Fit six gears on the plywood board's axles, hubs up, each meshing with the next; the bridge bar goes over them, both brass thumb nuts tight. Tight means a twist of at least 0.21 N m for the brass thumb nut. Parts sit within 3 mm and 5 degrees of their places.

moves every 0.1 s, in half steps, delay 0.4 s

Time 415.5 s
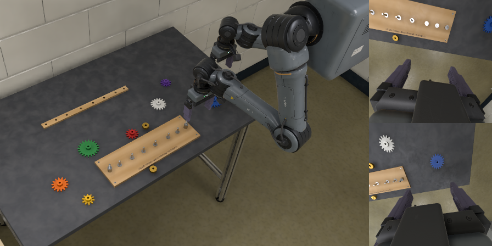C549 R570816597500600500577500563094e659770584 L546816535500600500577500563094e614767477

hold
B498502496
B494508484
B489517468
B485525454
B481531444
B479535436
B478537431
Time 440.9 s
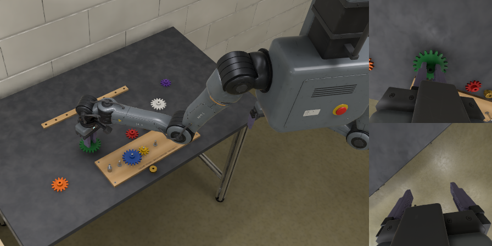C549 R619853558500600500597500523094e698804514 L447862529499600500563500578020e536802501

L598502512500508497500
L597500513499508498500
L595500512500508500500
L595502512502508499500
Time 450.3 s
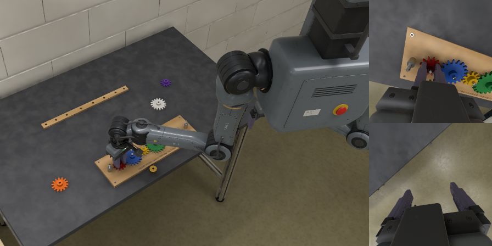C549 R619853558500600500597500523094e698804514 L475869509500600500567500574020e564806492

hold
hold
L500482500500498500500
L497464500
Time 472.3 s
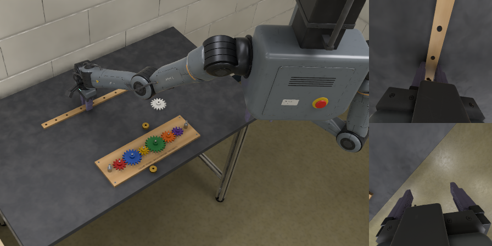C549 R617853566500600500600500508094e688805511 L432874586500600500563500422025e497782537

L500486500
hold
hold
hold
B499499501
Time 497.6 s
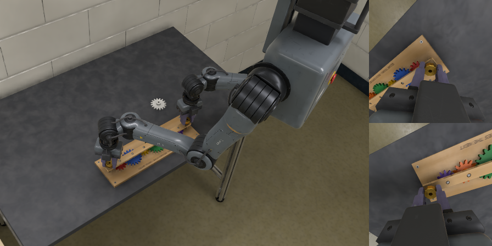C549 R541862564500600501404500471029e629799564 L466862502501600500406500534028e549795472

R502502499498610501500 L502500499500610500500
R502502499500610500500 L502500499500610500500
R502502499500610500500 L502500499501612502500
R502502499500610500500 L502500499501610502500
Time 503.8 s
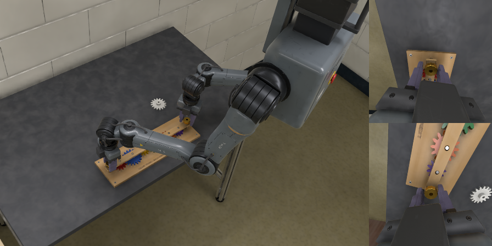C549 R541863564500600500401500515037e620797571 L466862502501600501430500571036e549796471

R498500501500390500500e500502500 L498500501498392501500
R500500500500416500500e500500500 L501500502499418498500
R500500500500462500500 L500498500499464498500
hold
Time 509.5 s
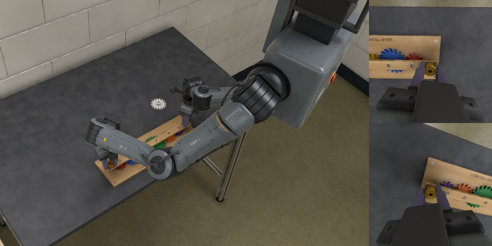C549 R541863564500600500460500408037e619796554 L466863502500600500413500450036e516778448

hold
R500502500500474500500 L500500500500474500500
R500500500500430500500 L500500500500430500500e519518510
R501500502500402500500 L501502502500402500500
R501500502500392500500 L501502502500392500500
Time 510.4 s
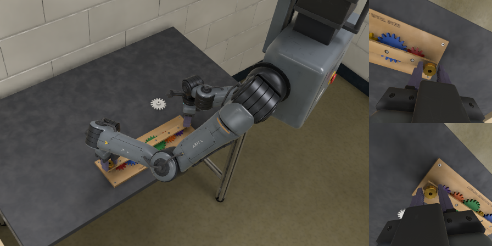C549 R541863564500600500515500401037e624798559 L466863502501600500453501412036e521783451

R498500501500392500500 L500500500498392501500
R501500502500392500500 L500502500498392501500
R502500499500394500500 L500500500499392498500
R499500498500394500500 L500500500499392498500
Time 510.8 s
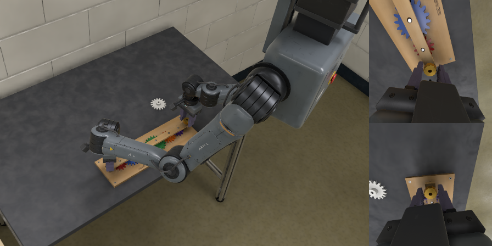C549 R541863564500600500584500446037e629799561 L466863502501600501534500406036e528788457

R498500501499392498500 L498500501498392501500
R500500503499392498500 L500500500498392501500
R500498500498392501500 L500500500498392501500
R500500500498392501500 L500500500500394500500
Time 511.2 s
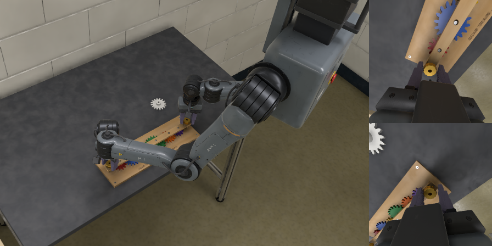C549 R541863564500600501597500526037e631799563 L466863502501600501593499463036e537792462

R500500500500392500500 L500500500499394498500
R497500500500394500500 L500500500497392500500
R500500500500394500500 L500500500498392501500
R502500499502392499500 L500500500500394500500
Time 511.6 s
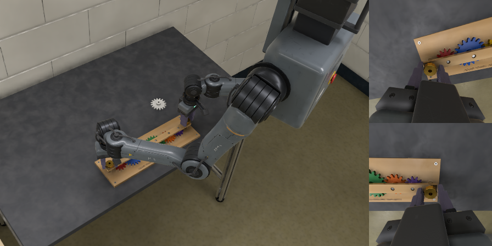C549 R541863564500600500545500589037e631799563 L466863502501600501590499545036e545795465

R500500500502392499500e473496512 L500498500500394500500
R497500503499392498500 L498498501497392500500
R500500500499394498500 L498500501497392500500
R500500497500394500500 L500500500498392501500
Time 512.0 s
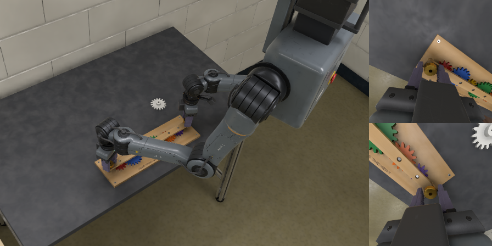C549 R541863564500600500464500593037e629798565 L466863502501600501527499596036e549796467

R500500500500392500500 L500500500500394500500
R501500502499392498500e482494512 L498500501500394500500
R498500501500394497500e493498501 L498500501499392498500
R500500497502392499500e497500500 L502502499499392498500
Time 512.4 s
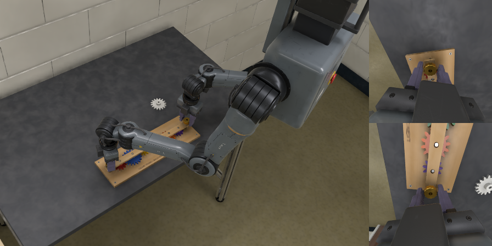C549 R541863564500600500407500536037e623797569 L466863502501600500446500584036e550796470

R500500500500392500500e497500503 L500500497497394500500
R500500503500392500500e497500503 L500498500497392500500
R500500500500418500500e498500501 L500500500500418500500
R500500500500462500500 L500500500500462500500
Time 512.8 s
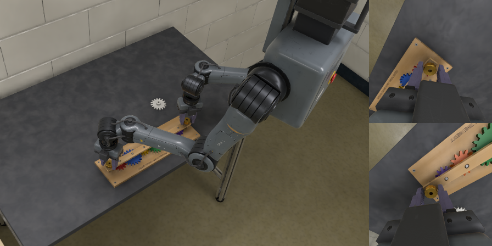C549 R541863564500600500411500455037e620797571 L466863502501600501401501516036e548795474

hold
R500500500
R500500500500500500463 L500500500500502500463
L500500500
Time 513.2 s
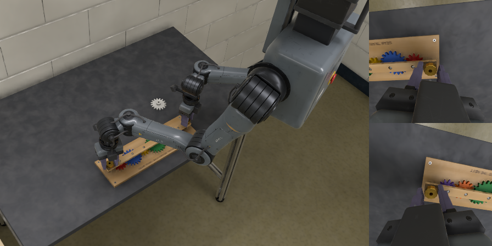C549 R541863564500600500459500409037e620797571 L466863502500600501413501451036e546793479

hold
hold
hold
hold
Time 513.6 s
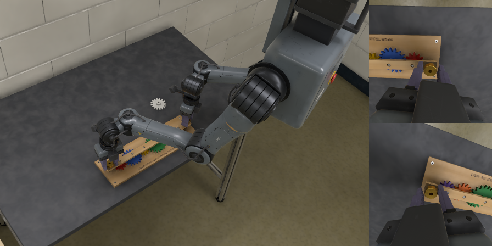C549 R541863564500600500461500408037e619797571 L466863502501600501414501450036e546793478

R500500500500526500500 L500500500500526500500
R500500500500570500500 L500500500500570500500
R500500500500598500500 L500500500500598500500
R500500500498608501500 L500500500500606500500
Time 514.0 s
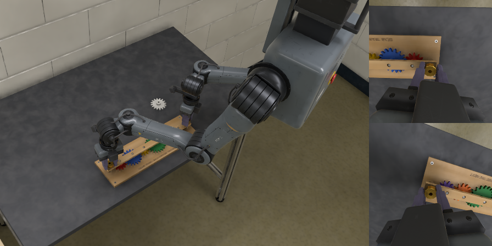C549 R541863564500600500461500408029e619797571 L466863501501600501413501450028e546793478

R500500500498610501500 L501500502501610502500
R500500500500610500500 L501500502501610502500
R500500500498610501500 L501500502500608500500
R500500500498610501500 L501500502500610500500
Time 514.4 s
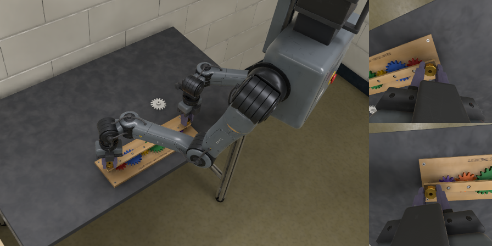C549 R541863564500600500418500442029e624798567 L466863501501600501400501503028e548795474

R500500500500608500500 L503500500501610502500
R500500500500608500500 L503500500501608502500
R501500502498608501500 L503500500500608500500
R501500502498608501500 L503500500500610500500
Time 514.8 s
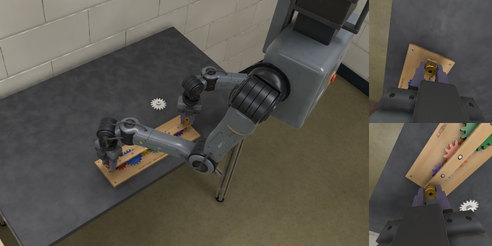C549 R541863564500600500403500523029e629799564 L466863502501600500435500576028e549796470

R501500502500608500500 L503500500500610500500
R503500500500608500500 L503500497500610500500
R502500499500608500500 L503500497500608500500
R502500499500608500500 L503500497500608500500
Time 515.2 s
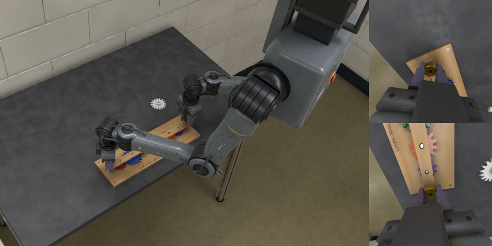C549 R541863564500600500452500588029e631799563 L466863502500600500514500599028e548796467

R502500499500608500500 L503500497500608500500
R502500499500608500500 L502500496500610500500e464488485
R502500499500608500500 L500500497500610500500
R502500499500608500500 L500500497500608500500
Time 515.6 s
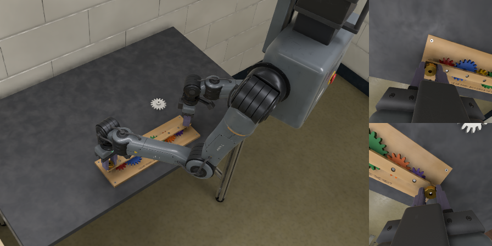C549 R541863564500600500533500594029e631799562 L466863502500600500583500556028e545795465

R502500499500608500500 L500500497500608500500
R502500499500606500500 L500500497500608500500
R502500499500606500500 L500500497501610502500
R502500499500608500500e468494474 L499500498501610502500
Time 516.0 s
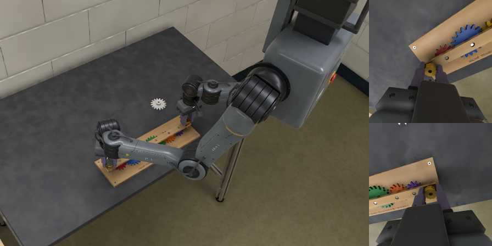C549 R541863564500600500593500538029e628798561 L466863502501600501597500476028e537792462

R502500499498610501500 L499500498501608502500e463476474
R502500499498608501500e485496482 L499500498501608502500
R502500499500608500500e499500498 L499500498501608502500
R500500500500608500500e503500500 L499500498501608502500
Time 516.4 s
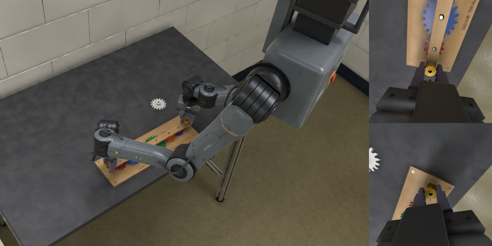C549 R541863564500600500590500457029e622797557 L466863502501600500547500411028e527787456

R500500500500608500500e503500500 L497500500501608502500
R500500500500608500500e497500497 L498500501501610502500
R500500500500582500500e496500495 L498500501503584500500
R500500500500538500500 L500500500500538500500
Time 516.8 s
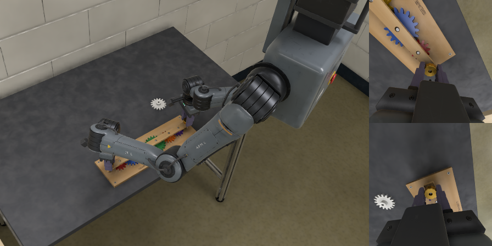C549 R541863564500600500528500404029e620797555 L466863502501600500466500406028e520782451

hold
hold
L500500500500500500500
hold
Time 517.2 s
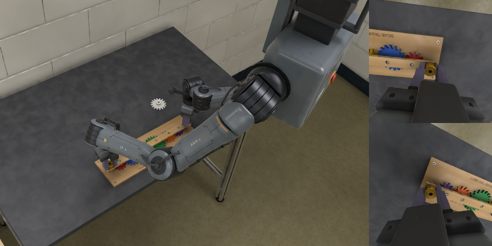C549 R541863564500600500462500408029e619797554 L466863501501600500414500449028e516778448

hold
R500502500
hold
hold
R500502500500500500514 L500500500500500500515
R500502500500500500508 L500500500500500500508
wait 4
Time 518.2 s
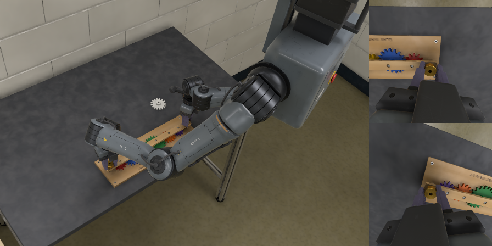C549 R541863564500600500461500408029e619796554 L466863501501600500413500450028e516778448

R500500500500476500500 L498500501500474500500
R500500500500430500500 L498500501500430500500
R501500502500400500500 L503500500500402500500e526524512
R501498502500394500500 L503502500500394500500
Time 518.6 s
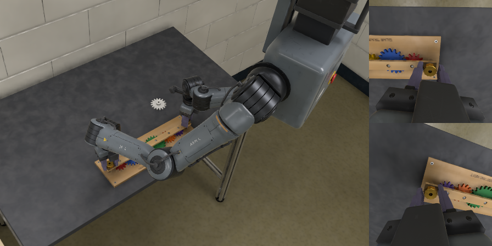C549 R541863564500600500461500408037e619796554 L466863501501600500413500450036e516778448

R502500499500392500500 L500502500500392500500
R499500498498392501500 L497498500500390500500e532524523
R500500500498392501500 L500500500499390498500
R501500502500392500500 L503502500499392498500
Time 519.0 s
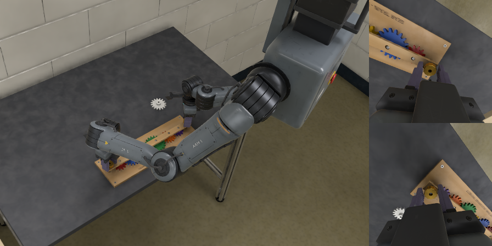C549 R541863564501600500526500403037e624798559 L466863502501600501462501407036e520783451

R500500500500394500500 L500500500497394500500e543524527
R500500500500394500500 L498498501498392501500
R500500500500392500500 L503502500498392501500
R500500500499392498500 L500500500497392500500
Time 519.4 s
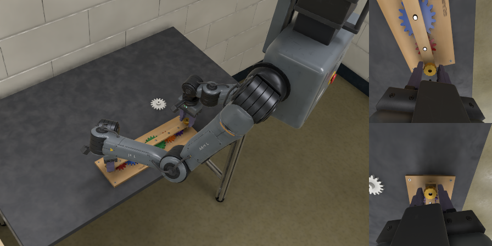C549 R541863564500600501589500455037e629799561 L466863502501600501544500410036e527788456

R500500500497392500500 L497498500500392500500
R498500501498394501500 L498500501500394500500
R502500499500394500500 L502502499497394500500
R500500500500392500500 L500500500498392501500
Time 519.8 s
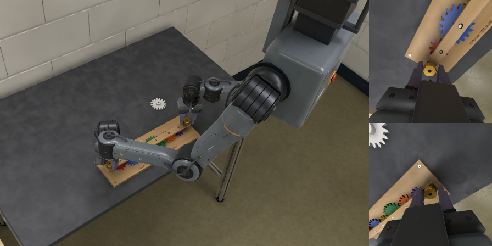C549 R541863564500600501593499536037e631799563 L466863502501600500596499473036e537792462

R498500501500392500500 L500500500498392501500
R500500500500392500500 L501500502500394500500
R500500500500392500500 L498500501500394500500
R500500500500392500500 L500500500499392498500
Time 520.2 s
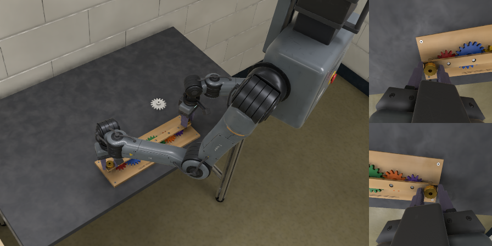C549 R541863564500600500536500593037e631799563 L466863501501600500584499554036e545795465

R498500501500394500500 L500498500497392500500
R498500501502394499500e469496516 L500500500498392501500
R500500500502392499500 L500500500498394501500
R500500500499392498500 L500500500499392498500
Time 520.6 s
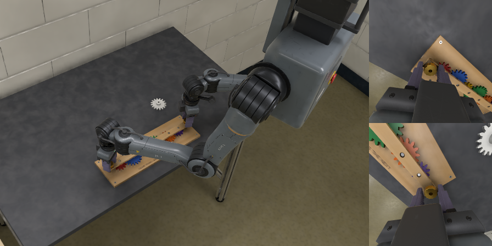C549 R541863564499600500454500589037e628798565 L466863502501600501517499599036e548796467

R500500500499392498500 L498500501500392500500
R500500500500392500500e483492517 L498500501498394501500
R501500502502392499500e497498503 L500500500499392498500
R500500497499392498500e499500496 L502500499499392498500
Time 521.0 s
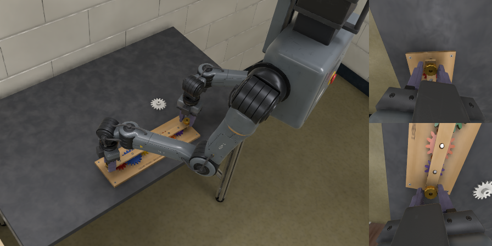C549 R541863564500600500403500526037e622797570 L466863502501600501438500578036e550796470

R499500498499392498500e497500497 L499500498497392500500
R500500500500392500500e500500500 L497500500498392501500
R500500500500418500500e503502500 L501500502500418500500
R502500499500462500500 L503500500499462498500
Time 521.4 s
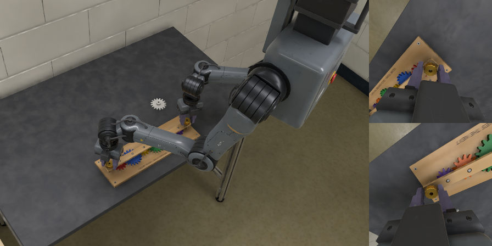C549 R541863564500600500416500445037e620797572 L466863502501600501400501506036e548795474

hold
hold
R500500503500500500463 L498500501500502500463
hold
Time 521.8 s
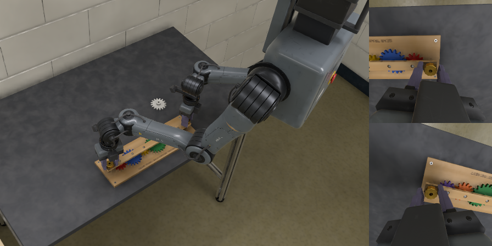C549 R541863564500600500460500408037e620797571 L466863502501600501414501449036e546793479

R500500500
hold
hold
hold
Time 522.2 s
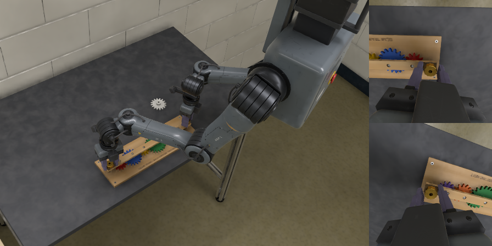C549 R541863564500600500461500408036e620796572 L466863502501600500414501450030e546793479

R500500500500526500500 L500500500500526500500
R500500500500570500500 L500500500500570500500
R500500500500600500500 L500500500501598502500
R500500500500608500500 L500500500501608502500
R500500500500610500500 L500500500500610500500
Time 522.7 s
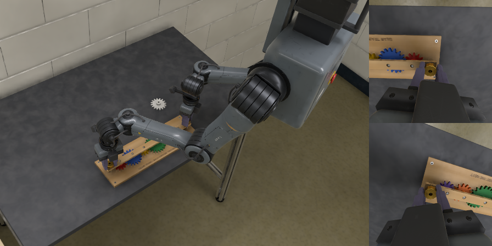C549 R541863564500600500458500409029e620797571 L466863502501600500412501452028e546793478

R500500500500610500500 L500500500500610500500
R500500500500608500500 L502500499501610502500
R500500500500608500500 L502500499501608502500
R500500500500610500500 L502500499500608500500
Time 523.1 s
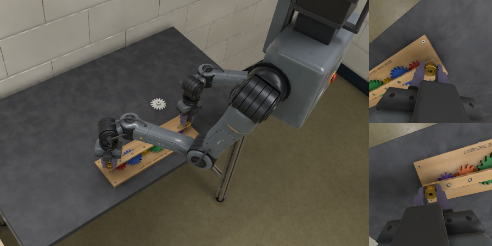C549 R541863564500600500408500461029e626798566 L466863502501600501403501524028e548795473

R501500502500610500500 L502500499500610500500
R500500500500608500500 L502500499501610502500
R500500500501606502500 L502500499501610502500
R500500500501608502500 L502500499500610500500
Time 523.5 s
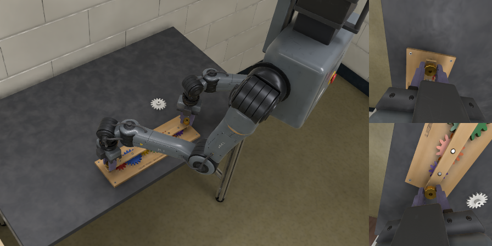C549 R541863564500600500410500543029e629798564 L466863502501600500453500588028e549796469

R500500500500608500500 L502500499500608500500
R500500500500606500500 L502500499500608500500
R502500499501606502500 L502500499500610500500
R502500499501608502500 L502500499500610500500e469492487
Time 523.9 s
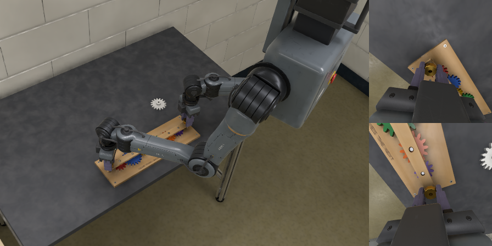C549 R541863564500600500472500596029e631799563 L466863502500600500534500594028e548796466

R502500499500608500500 L502500499500608500500
R502500499498608501500 L502500499500608500500
R502500499498608501500 L502500499500610500500
R502500499498608501500 L502500499500610500500
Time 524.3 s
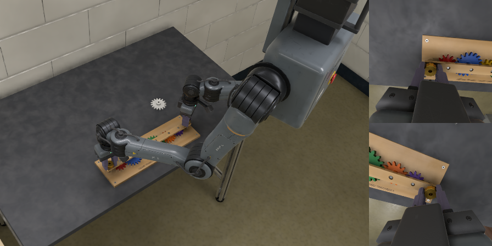C549 R541864564500600500552500585029e630799562 L466863502500600500593500537028e543794464

R500500500498608501500 L500500500501610502500
R500500500498608501500 L500500500501610502500
R500500500498608501500e469492471 L500500500500610500500
R500500500498608501500 L500500500500608500500
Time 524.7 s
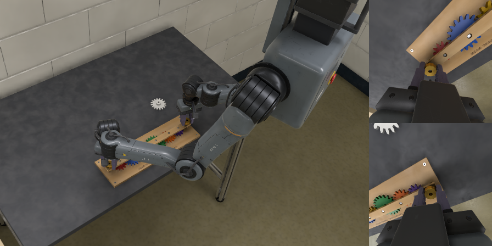C549 R541864564500600500598500518029e626798560 L466863502501600500590500456028e534791460

R502500499500608500500e484494477 L500500500503608500500e468476477
R502500499500608500500e499498493 L500500500503610500500
R500500500500608500500e502500499 L500500500501610502500
R500500500500608500500e503502500 L500500500501608502500
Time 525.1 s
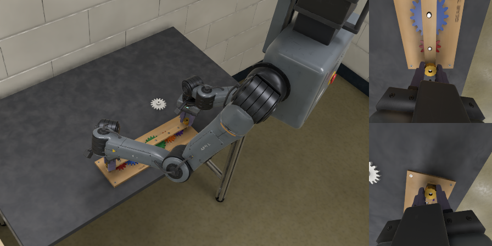C549 R541864564500600500579500439029e620797554 L466863502500600500528500404028e524786454

R500500500500608500500e503502500 L500500500500608500500
R500500500500590500500e502502499 L500500500500592500500
R500500500501560502500 L500500500502560499500
R502500499500534500500 L502498499502532499500
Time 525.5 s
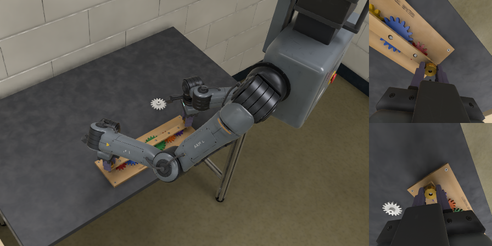C549 R541864564500600500508500400029e619796553 L466863502500600500447500415028e518780450

hold
R500500500 L500498500500504500500
hold
hold
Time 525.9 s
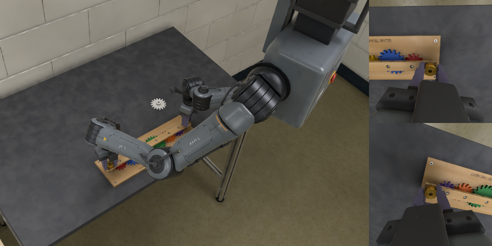C549 R541864564500600500453500412030e619796552 L466864502501600500409501458029e515777448

hold
hold
hold
L500496503
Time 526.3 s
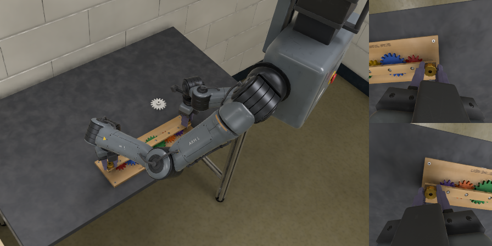C549 R541864564500600500450500413029e619796552 L466864501501600500408501461029e515777448

hold
hold
R500500500500500500515 L500496503500500500514
R500500500500500500511 L500496503500500500511
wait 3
L500502497
hold
hold
